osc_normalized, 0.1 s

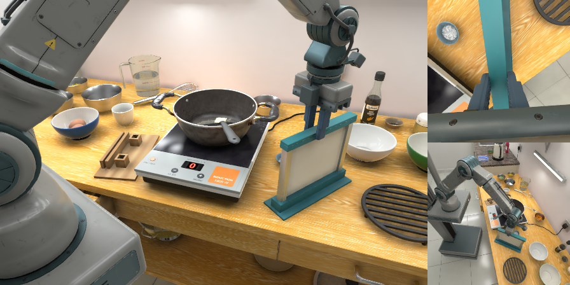R 588 -216 190, 0 0 -100, -31 -95 0, 22. Base. Camera -6 -428 552, 64 54 -55, 63 -77 -3

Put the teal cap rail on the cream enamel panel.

[0.001, -0.001, -0.008, 0.000, 0.000, 0.000, 0.78, 0.000, 0.000, 0.000]
